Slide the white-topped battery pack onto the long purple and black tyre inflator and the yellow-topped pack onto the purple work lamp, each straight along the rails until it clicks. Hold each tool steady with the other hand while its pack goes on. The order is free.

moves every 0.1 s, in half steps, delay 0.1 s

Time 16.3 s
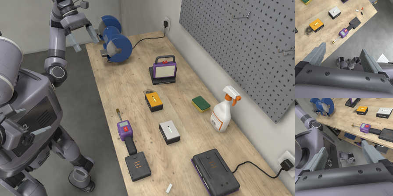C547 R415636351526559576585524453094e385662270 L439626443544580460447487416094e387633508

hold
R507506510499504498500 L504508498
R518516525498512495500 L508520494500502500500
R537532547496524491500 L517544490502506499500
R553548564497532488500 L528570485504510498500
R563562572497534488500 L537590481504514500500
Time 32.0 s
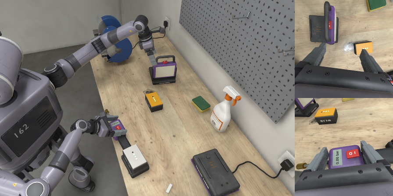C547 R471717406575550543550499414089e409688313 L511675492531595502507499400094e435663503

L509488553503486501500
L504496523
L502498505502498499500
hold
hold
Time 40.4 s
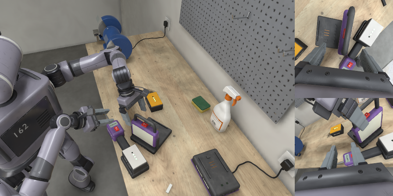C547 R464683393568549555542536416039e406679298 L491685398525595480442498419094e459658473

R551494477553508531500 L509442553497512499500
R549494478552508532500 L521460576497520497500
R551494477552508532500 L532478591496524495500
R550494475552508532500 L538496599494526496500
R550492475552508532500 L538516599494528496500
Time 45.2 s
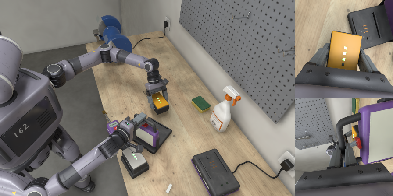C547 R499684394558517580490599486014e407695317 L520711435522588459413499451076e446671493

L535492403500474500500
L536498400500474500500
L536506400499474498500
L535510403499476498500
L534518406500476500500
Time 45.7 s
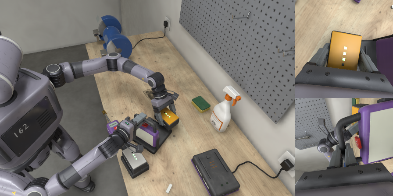C547 R499684394558517580490599486014e407695317 L530710409532588465427500432076e459672474

L533522408500476500500
L526520427499480498500
L519514450499486498500
L511506475
hold
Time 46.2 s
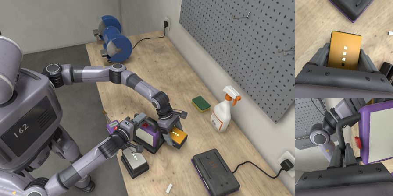C547 R499684394558517580490599486014e407695317 L538715388538588472440500420076e465673453

hold
hold
L498496501
hold
L496498506e500494509
L495500513e498496516
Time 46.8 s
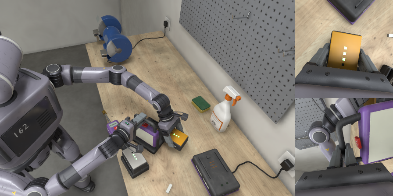C547 R499684394558517580490599486014e407695317 L538716387538588472441500419076e465673451

L491500519499500498500e495500528
L485504524e494502536
L478510525
L473512523
L467512524
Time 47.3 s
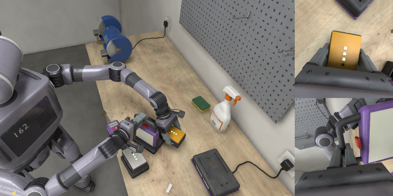C547 R499684394558517580490599486014e407695317 L535717392539588472441500419076e464673459

L466508526
L460502529
L457498530
L456498533
L456498533
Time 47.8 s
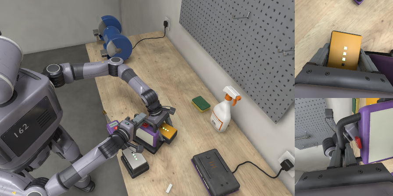C547 R499684394558517580490599486014e407695317 L526720399539588472441500419076e460674471

L458498530
L465498525
L475498518
L483500512
L492506506
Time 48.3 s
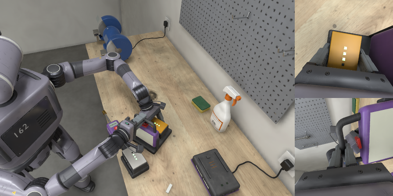C547 R499684394558517580490599486014e407695317 L516720406539588472441501419076e455674481

L496514502
L498520501
L498528501
L498536501
L498544501
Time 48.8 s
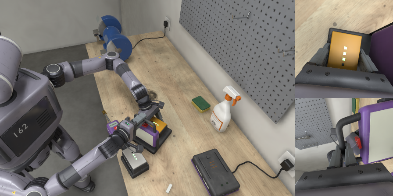C547 R499684394558517580490599486014e407695317 L515720406539588472441501419076e455674482

L498550501
L498556501
hold
L499554503
L499542503
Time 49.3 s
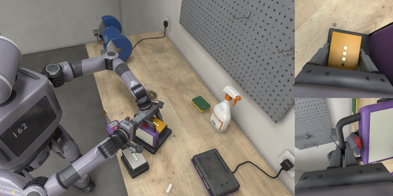C547 R499684393558517580490599486014e407695317 L515720406540587471441501420076e454674482

L499528503
L499512503
L501500502
L504498498
L507498497
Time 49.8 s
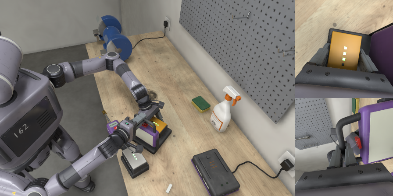C547 R499684394558517580490599486014e407695316 L515720406539587472441501419076e454674482

L510498493
L512496492
hold
L507496497
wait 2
R492500506500496500526 L507500497500496500511
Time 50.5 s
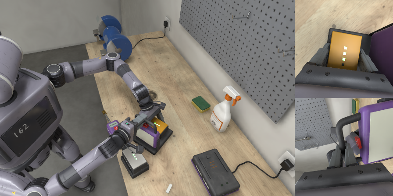C547 R500684393559517579490599486014e407695316 L516720405538588472440501420076e455674480

hold
hold
hold
hold
hold
R499500494500502500500 L495494502
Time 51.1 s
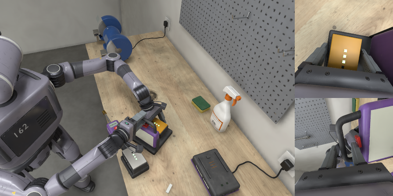C547 R499684394558517580490599486040e407695316 L517720405539588472441501419087e456674479

R497496484 L490484507500502500500
R486492469499502498500 L484466514500504500500
R471488454 L479446516e488474523
R457486443 L475428518
R451484434 L476420520
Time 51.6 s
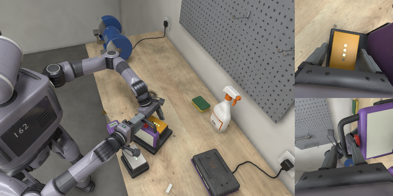C547 R496682387559517579490599486040e405697310 L514713407538588471439500420087e454671482

R452484436 L476412520
R457488443 L476404520
R469492461 L479408516
R486496482 L486426513
L493452508
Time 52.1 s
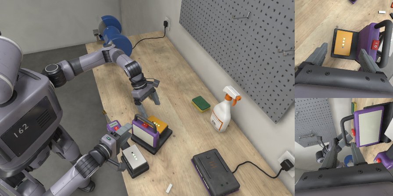C547 R485679372559517579490599486040e397700295 L508689412538588471439500420087e452664486

L497478503
hold
hold
R496504506494500496540 L500486489504500505500
R491508513485498491540 L496470477509498511500
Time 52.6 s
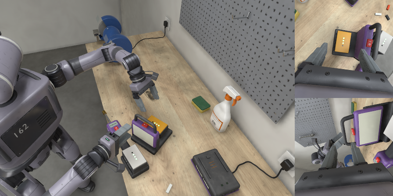C547 R484679372559517579490599486040e397700294 L507683413538588471439500420087e452663485

R481516522472494482540 L493452459515498519500
R472524530460492474540 L491444447520498526500
R465530540452492471531 L487452431526500532500e536438376
R463530541449490470500 L484470426529500535500e522430368
R464528542448490468500 L484492430526498532500e509438378
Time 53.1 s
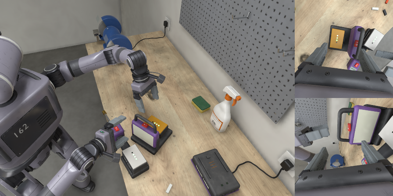C547 R479684379559528575508591459094e397697293 L505672402520597485440500420087e461652464

R466530542448490468500 L488508444521498528500e498456398
R466530542450490468500 L495512469514498516500e496478438
R465528540448490468500 L500506489
R465528540448490468500
R466526542448490468500
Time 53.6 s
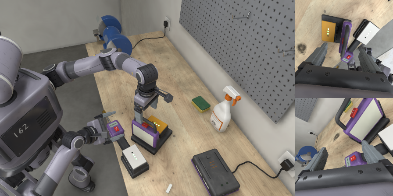C547 R470691389563544564536556426094e401691295 L502672390499600501441500419087e462642442

R467528539448490468500
R468526536451490469500
R473520532460492474500
R481514522472494482500
R490508511485496491500
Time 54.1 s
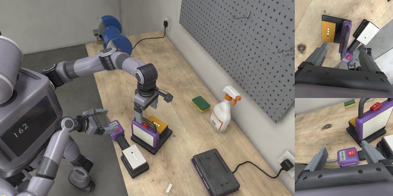C547 R461697399572550549552508415094e407684303 L502672390500600500441500419087e462642443

hold
hold
hold
R508516503 L500516500498500501483e500500509
R517534508500502500500 L497536499e501504517
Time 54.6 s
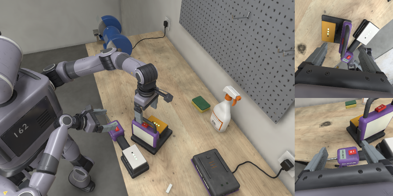C547 R460699400573550547554500416094e408683305 L502672390500600500441500419087e462643443

R523550512 L496560502e506520524
R526556515 L496576500e509532525
R526556515 L496578500e508534523
R524552514 L496574500498502501500e506528519
R518540510 L496562500e507530515
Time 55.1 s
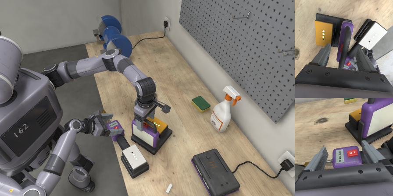C547 R466712404573550546553500415094e407689309 L501689390500600500441500419070e463648448

R512530508 L497552499e506526508
R506514504 L500538500e504518505
L500526500e502510504
R500500500 L500514500
hold
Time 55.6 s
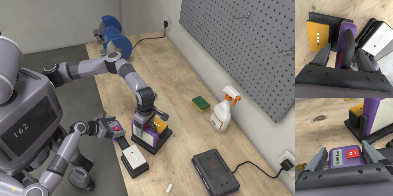C547 R469717405573550546553500415094e407693311 L501700389500600499440499420070e464653451

L500500500
hold
R500500500501500502460 L500500500500500500460
R500500500501500502460 L500500500500500500460
R500500500500500500460 L500500500500500500460
hold
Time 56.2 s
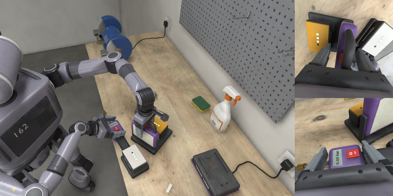C547 R469717405573550546553501415094e407693311 L501700390500600499440499420070e464654451

R500500500500500500460
R498500501500500500490 L500500500500500500460
R498500501500500500490 L499500498500500500490
R498500501500500500490 L500500500500500500490
L500498500500500500490
L500490500
L500482500
L501466506500498500500
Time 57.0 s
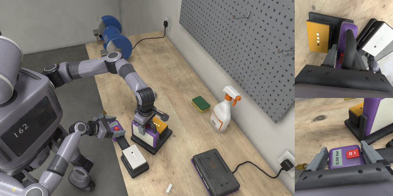C547 R469717405573550546553500415089e407693311 L501700390499600499440499420038e464654451

L501452517
L508458542503494497500
L511466568505490496500
L515478587503488497500
R500500500 L514486590503488497500
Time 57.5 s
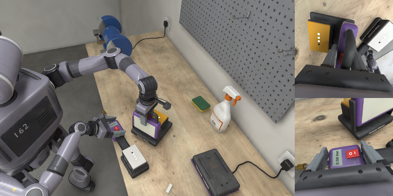C547 R469717405573550546553500415089e407693311 L503693400499600498445497417038e463652457

R509500500500504500500 L515492592504486498500
R520500500500510500500 L516492594504486498500
R538500501500518500500 L517492596504486498500
R552500499500524500500 L514492595505486498500
R549500498500522500500 L514492590505486498500
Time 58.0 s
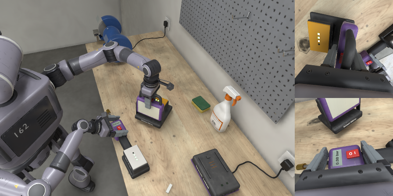C547 R474717406577550540546500411090e407693315 L507693425499600497456497410038e458654474

R538498496502518499500 L515492592504486498500
R523498496 L516492594504486498500
L515492592504486498500e476500535
R501498497503502501500 L515492592505486498500e475502533
L515492592505488498500e479502527
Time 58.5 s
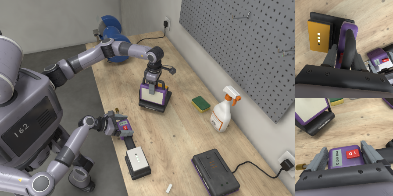C547 R481718406581550532537499407089e408693322 L510694449499600497467497405038e452656485

L514492590504488498500e483502521
Re503494497 L514490590504486498500e487500519
L515490592504486500500e488500512
L514490590504486500500e490498507
L514492590506486499500e495498502
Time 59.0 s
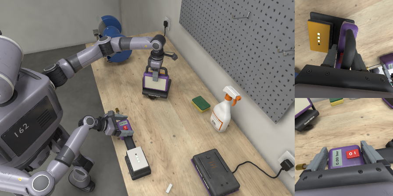C547 R481717406581550531537499407089e409692322 L514694474499600497479497402038e447657491

L515490592505486498500e497496499
L515492587505488498500e506494493
L515496581504488500500e512494483
L512500560504490500500e517494479
L511508543e514496478
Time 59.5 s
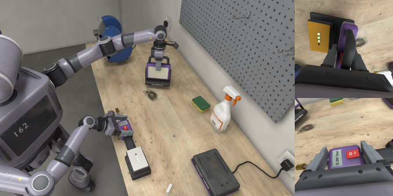C547 R481717406581550531537499407089e409692322 L518695497499600497491497400038e448656490

L511512524505496498500e509502485
L511514510e508504490
L505512502504500500500e507506492
L503508501e504502494
hold
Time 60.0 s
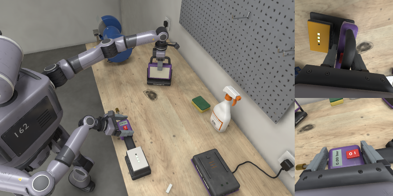C547 R481717406581550531537499407089e409692322 L520700502500600498493498400038e451657486

hold
hold
hold
R499498498503500501510 L498504501500500500532
hold
hold
